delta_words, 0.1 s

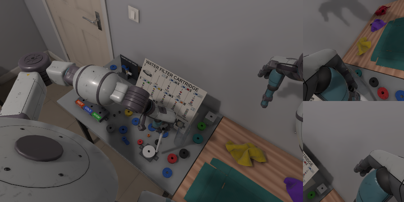R 425 496 437, 0 100 0, 31 0 95, 119, tips 21 -14 152, 30 130 154, 6 130 155. L 89 777 409, 1 100 -4, -97 0 -23, 0, tips 21 -43 153, 24 -70 155, 9 -55 79. Base. Camera 1063, 4 81 59, 100 -4 0

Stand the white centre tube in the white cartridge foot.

R down 1 tipaway 0 L left 34 down 7 near 1 tipaway 1 cw 1 tipleft 1t501489497i502511496m500500500 B500500500
